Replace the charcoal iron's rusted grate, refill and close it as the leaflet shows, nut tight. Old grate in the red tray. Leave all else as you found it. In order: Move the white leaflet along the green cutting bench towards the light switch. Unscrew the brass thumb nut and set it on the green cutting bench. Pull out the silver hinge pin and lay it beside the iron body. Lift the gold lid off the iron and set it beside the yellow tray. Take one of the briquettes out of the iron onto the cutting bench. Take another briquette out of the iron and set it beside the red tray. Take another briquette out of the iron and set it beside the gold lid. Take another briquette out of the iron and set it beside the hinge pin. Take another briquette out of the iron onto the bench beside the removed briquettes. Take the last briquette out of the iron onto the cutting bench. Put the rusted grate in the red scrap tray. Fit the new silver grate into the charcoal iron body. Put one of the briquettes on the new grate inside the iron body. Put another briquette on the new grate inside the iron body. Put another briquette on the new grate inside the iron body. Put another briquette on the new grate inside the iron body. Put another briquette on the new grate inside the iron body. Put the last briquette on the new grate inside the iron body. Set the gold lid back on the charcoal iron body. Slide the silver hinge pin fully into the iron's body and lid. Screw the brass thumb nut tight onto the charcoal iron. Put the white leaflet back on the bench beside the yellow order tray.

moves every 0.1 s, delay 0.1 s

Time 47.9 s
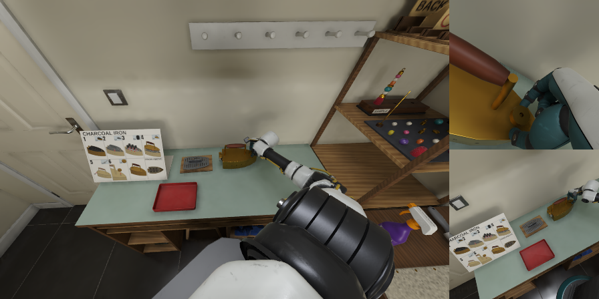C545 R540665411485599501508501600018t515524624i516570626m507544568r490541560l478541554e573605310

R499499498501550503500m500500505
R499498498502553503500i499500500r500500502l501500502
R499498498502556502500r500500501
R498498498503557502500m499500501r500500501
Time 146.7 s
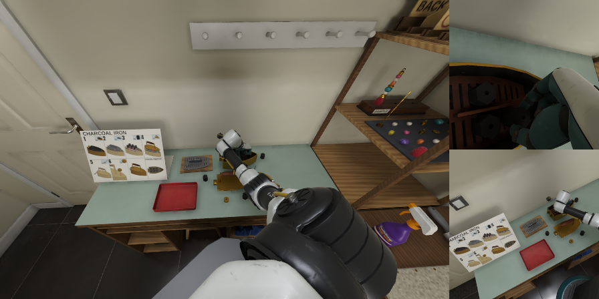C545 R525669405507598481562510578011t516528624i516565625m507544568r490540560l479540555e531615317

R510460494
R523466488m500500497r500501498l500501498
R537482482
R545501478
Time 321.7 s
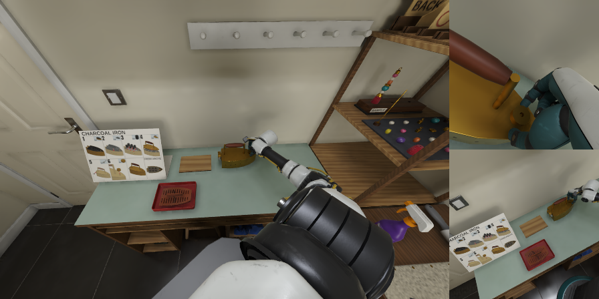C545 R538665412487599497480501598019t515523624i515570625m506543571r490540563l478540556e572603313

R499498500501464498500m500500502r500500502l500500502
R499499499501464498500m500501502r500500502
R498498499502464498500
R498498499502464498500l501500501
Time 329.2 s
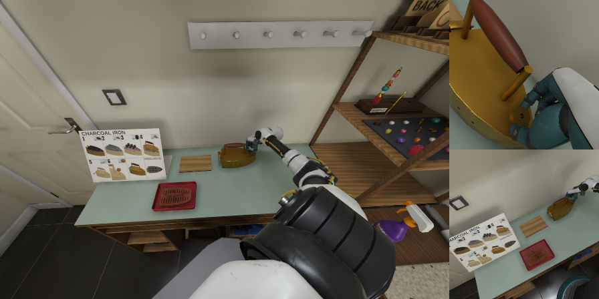C545 R538665412491599494454501589011t516529624i515565625m507544566r490540559l479540553e571601316

R500497498500537503500t500512496m500500497
R500497498500539503500t500511497i502487496m500501498r499501499l500501499
R500497498500541502500i502488496l500501499
R500497497501544502500i502487496r500501499
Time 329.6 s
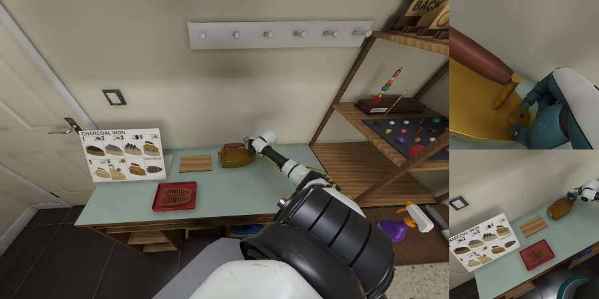C545 R538665412486599500501500600011t515529624i515565625m507544563r490542557l478541552e569606311

R500497497501546503500t501513497i502486496r500501499
R500497497502548503500t501515496i502484496
R500497497502549502500
R499497497503549502500t501514496i503485496
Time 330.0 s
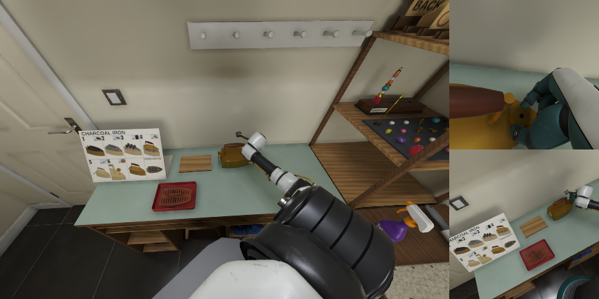C545 R538665412485598510557500582012t515529624i515565625m507545563r490542556l478542551e557614310

R499497497503547501500t501512497i502487496
R499497497502534501500t501510497i502489497
R499497498501517500500t500509497i501491497
Rt500508498
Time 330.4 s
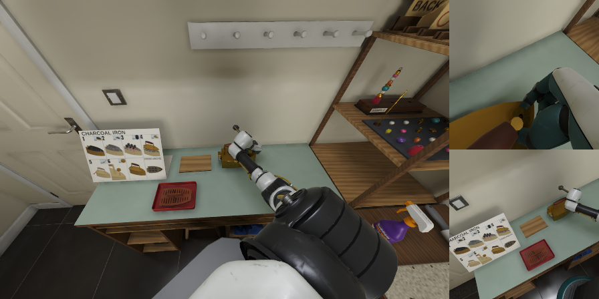C545 R538665412491598520591500541012t515528624i515565626m507545563r490542556l478542551e543616314

Rt501510498
Rt502513497i502488497r500501500
Rt501509498i501492498
R500497498500499500500t500501500i500499500r500499500
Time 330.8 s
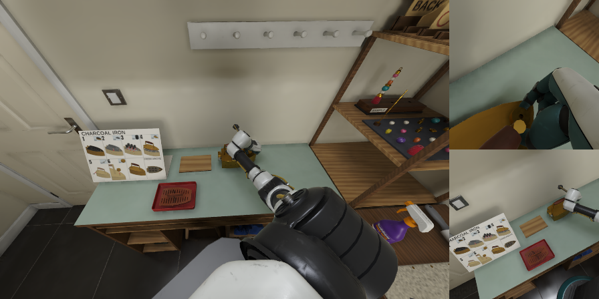C545 R538665412492598520592499540012t515528624i516565625m507545563r490543556l478542551e543616314

R500497498500491500500t500498500i500502500r500499500
R501497499498473499500t500496500i500503500
R502498500497456499500i500503500
R502498501497447498500
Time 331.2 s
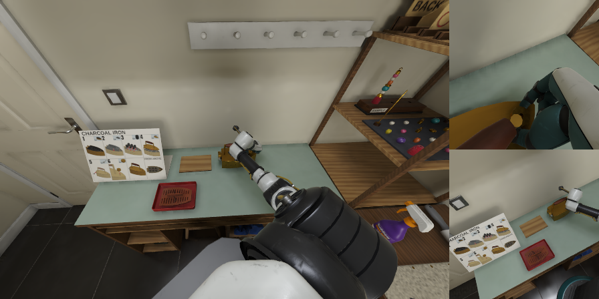C545 R539665412488598515576500565017t515525624i516569626m507545563r490542556l478542551e552615311

R501498501498445498500m500499505r500500503l500498504
R499498501499447497500t500499500m500498507r500499504l500499503
R499497501499450497500m500498507r500499507l501498505
R498497500500455498500m499500506r500499505l500500503
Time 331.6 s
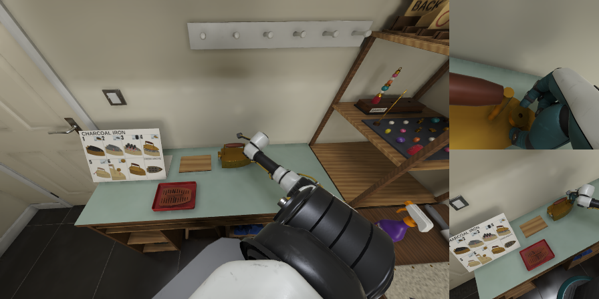C545 R538665412486599502517500599018t515524624i515570626m507543570r490541561l478540555e568608311

R499497501500459498500r500499505l500500503
R499498500500461498500m500500502r500500502l500500502
R499498500501463498500m500501502r500500502
R499498500501464498500
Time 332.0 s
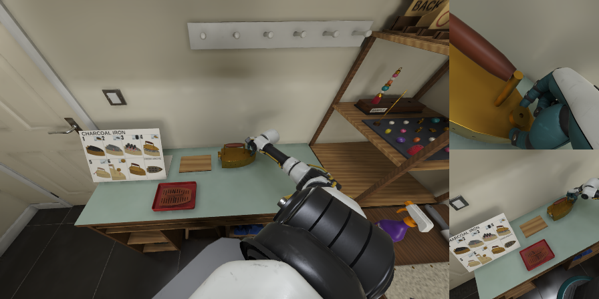C545 R538665412489599495465501594018t514524624i516570626m506543573r490540565l478540558e572601315

R499498499501464498500l500500501
R497498499501463498500
R497498499502464498500
R497498499502464499500l501499501
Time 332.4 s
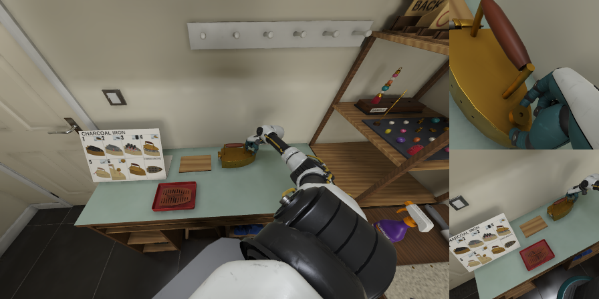C545 R538665413495600493427501568019t514524624i516570626m506544574r490540566l478540559e565598323

R498498498502473499500
R498497497
R499498496500496499500
hold
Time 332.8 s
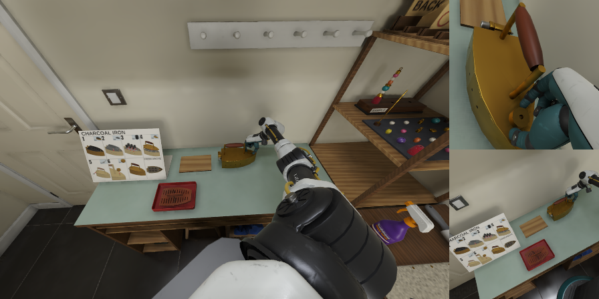C545 R538665413497600494413501549019t514524624i516570626m506544574r490540566l479539560e557595329

hold
hold
Rt500505500i499494500
hold
hold
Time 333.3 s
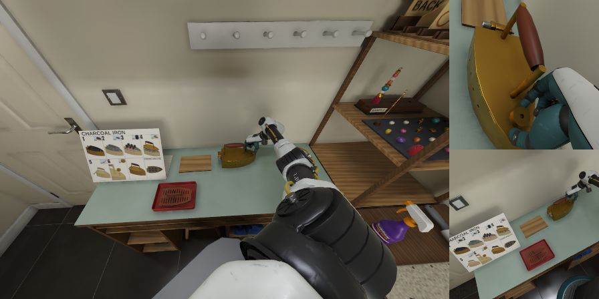C545 R538665413497600493413501549015t515526624i515568626m506544574r490540566l479539560e557595329

Rt501505499i501493498
Rt502513496i503486495m500500497r500500497l500500498
Rt502517495i503482494l501500497
R500497498500504500500m500500497r500500497
R500497498500516501500t502518494i503480493m500500497r500500497l501501497
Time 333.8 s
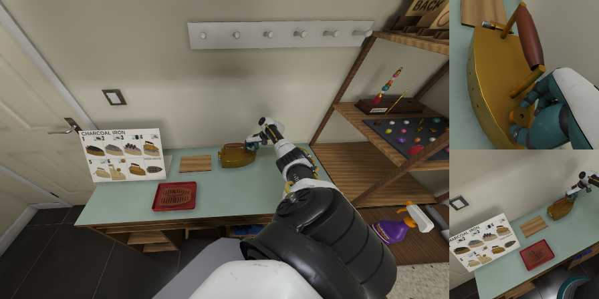C545 R538665413497600493413501550012t515528624i515565625m506544571r490540563l479539557e557595329

R501497498499527501500t502519494m500500497r500500497
R501497497499534502500t502513496i502487496m500500497r500500497l500500498
R501497497499535502500t502510498i501489497m500500497r500500497l500500498
R500497497499536503500t503513497i502485496m500500497l500500498
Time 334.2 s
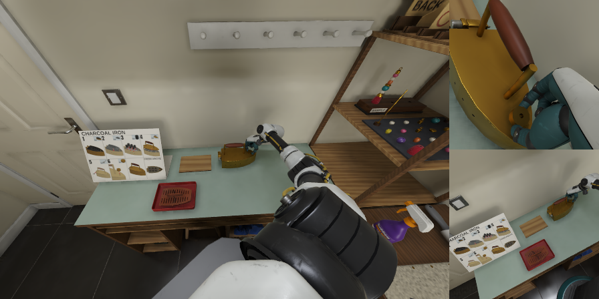C545 R538665412493600494439501579012t514528624i516566625m506544568r491540560l479540554e569599320

R500497498500536503500t503515496i502482495m500500497r500501497l500501498
R499497498500536503500t503516495i502480494m500500497l500501498
R499497498500537502500i502481493m500500497
R500497498500539503500t503514496i502483495m500501498r499501499l500501499
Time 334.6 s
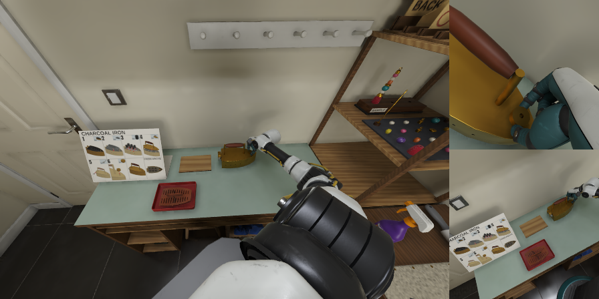C545 R538665412487599498481500598012t514528624i515565625m506544564r491541557l479541552e572603313

R500497498500541503500t503512497i502486496
R500497497500544503500r499501499
R499497497501547503500t503511497i502487496r500502499
R499497497502548503500
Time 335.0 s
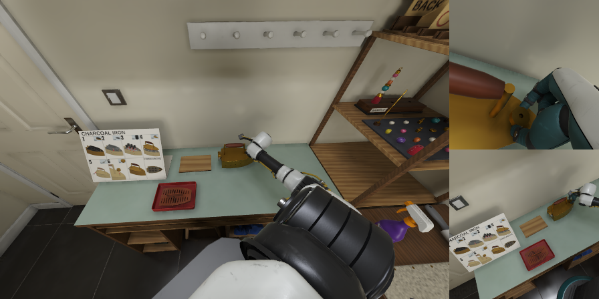C545 R538665412484599506536500593012t514528624i515565626m506545563r490542556l478541551e565610309

R499497497502549503500i502488496
R498497497502549502500t502511497
R498497497502548502500t502512497i502487496
R497496498502535501500t502515496i502485496
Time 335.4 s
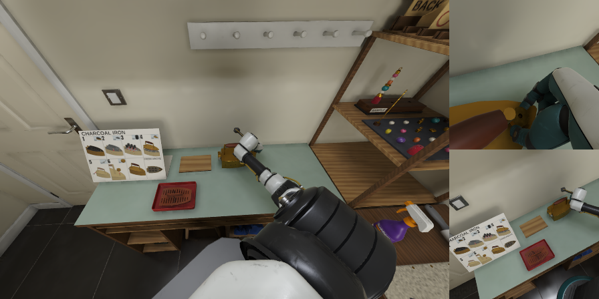C545 R538665412488598519584500554013t515528624i515565625m506545563r490543556l478541551e549616312

Rt503517495i503483495
Rt503517495i503482494
R500496499500501500500t504516496i503483495
hold
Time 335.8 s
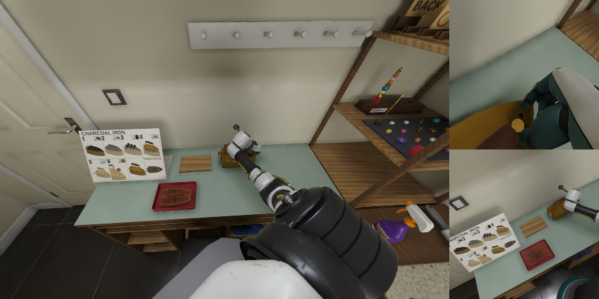C545 R538665412491597521591500541012t514528624i515565625m506545563r490543556l478541551e544616313

Rt504515496i502485495
R499497499t502509498i501491498
R499497499500499500500t500502500i500498500
R500497499499491500500t500498500i500502500
R501497500498473499500t500496500i500503500
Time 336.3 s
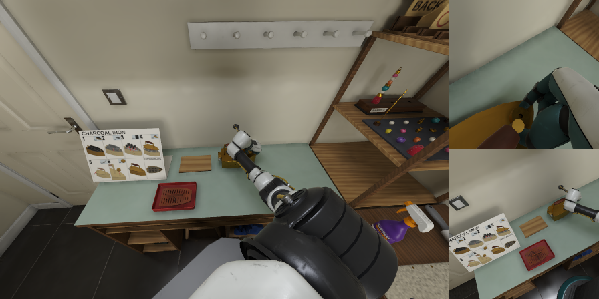C545 R538665412490597520590500543014t513527624i515567626m506545563r490543556l478541551e544616313

R502498500497456498500i501503499
R502499500497447497500t500497500
R501499500498446497500t501499500m500499504r500498504l500500502
R500499500499447497500i499501500m500499506r500499503l500499503
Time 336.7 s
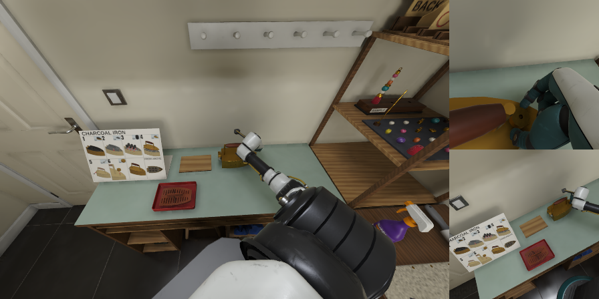C545 R538665413485598509548500588019t513523624i516570625m506545564r490543557l478541551e562612310

R499499500499450497500t501500500m500500506r500498507l501498506
R499498500500454497500t501500500m500500506r500500504
R499498500500460498500m500500502r500500504l500500503
R499499500500463498500m500500502r500500502l500500502
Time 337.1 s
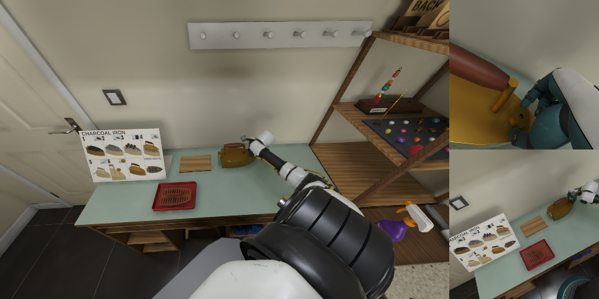C545 R538665412487599499490500599019t514524624i515571625m506544571r490541563l479540557e571604312

R499498500501464498500m500500502r500500502l500500502
R499498500501464498500
R499498499501465498500m500500502r500499501
R498498499501465498500m500500502r500499501
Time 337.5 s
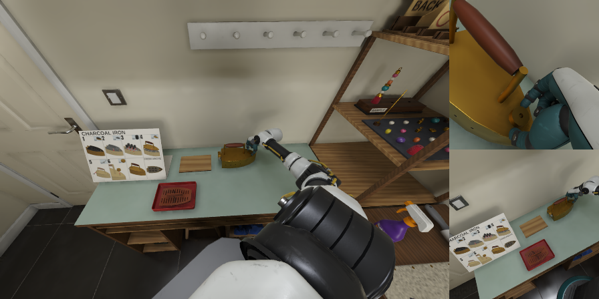C545 R538665413491599494446500584019t515524624i515571625m507544573r490541565l478540559e570599318

R498498499502464498500
R498498499503463498500
R497498497502471499500r500500501
R497498497501484499500
